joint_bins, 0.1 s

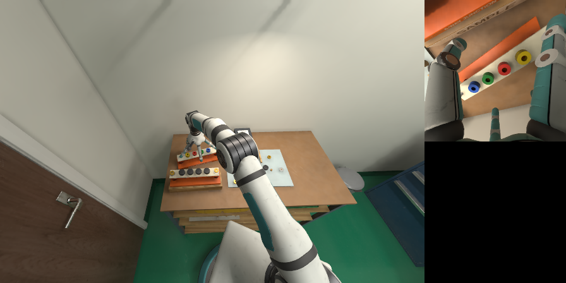R joints -49 64 55 0 62 10, 524 532 970, -1 -2 -100, 77 64 -2, 158, tips 0 -87 147, 111 -36 131, 52 72 147, -52 72 147, -110 -36 132. Torso joints 796. Base. Camera 15 221 1738, 60 25 -76, 39 -92 0

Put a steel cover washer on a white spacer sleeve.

130 117 140 128 127 126 230 128 130 128 128 128 128 127 126 128 130 126 128 128 128 128 128 128 128 128
